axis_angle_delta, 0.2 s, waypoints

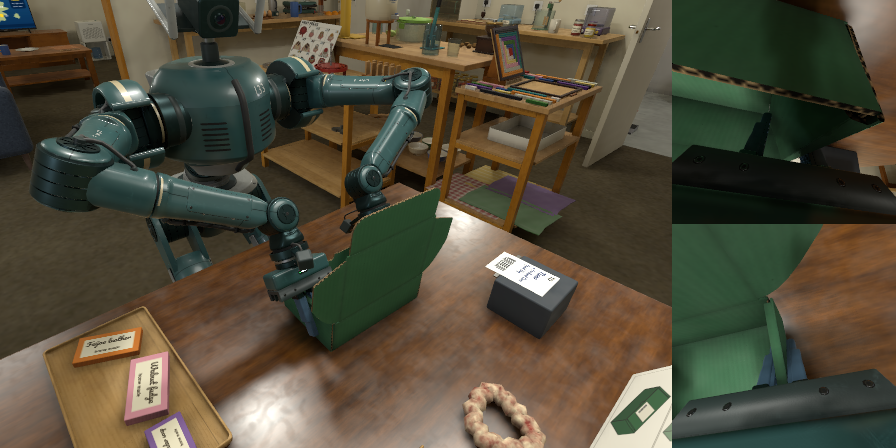R 532 -119 776, 56 -4 -83, -6 -100 1, 9. L 549 87 785, 59 -4 -80, 6 100 -1, 36. Base. Camera 910 -438 1314, -61 58 -54, 68 73 2

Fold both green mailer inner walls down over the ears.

right position: 0.1 0.2 0.1; rotation: 0.98 -0.13 -0.16 0.7; gripper: 0.0
left position: 0.0 0.7 -0.3; rotation: -0.86 0.45 -0.26 0.9; gripper: 2.1
base: 0.0 0.0 0.0
